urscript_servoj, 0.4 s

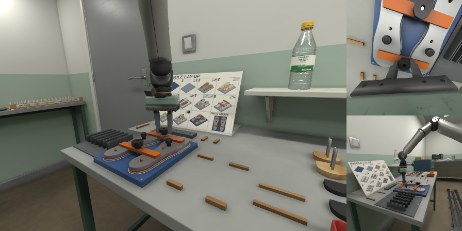R joints 7 50 28 93 -30 45 14, 590 120 48, 0 0 -100, -35 94 0, 32. Torso joints 510. Base. Camera 169 -235 222, 78 58 -22, 59 -81 -3
servoj([0.1243, 0.8714, 0.4882, 1.6248, -0.5314, 0.7819, 0.2427])
rq_move(180)
set_torso([0.510])
set_base([0.000, 0.000, 0.0000])

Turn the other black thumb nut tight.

servoj([-0.0086, 0.8308, 0.2921, 1.6233, -0.3208, 0.7343, 0.9581])
rq_move(203)
set_base([0.000, 0.000, -0.0001])
